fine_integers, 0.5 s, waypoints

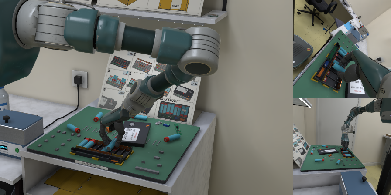R 351 -177 55, 13 0 -99, -1 100 0, 13, tips 15 33 124, 23 61 125, 6 61 125, -10 43 56, -22 42 51. Base. Camera -780 -726 677, 88 34 -34, 37 -93 4
35092,-17668,5454,-125,30123,63,1345,1501,3288,12431,2300,6115,12524,621,6150,12493,-1003,4292,5570,-2201,4222,5085,0,0,0

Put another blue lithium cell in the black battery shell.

34907,-17743,4654,159,30314,200,95,1616,4698,11972,2276,5395,12343,550,5449,12227,-1016,4320,5561,-2164,4222,5077,-13,-43,-4
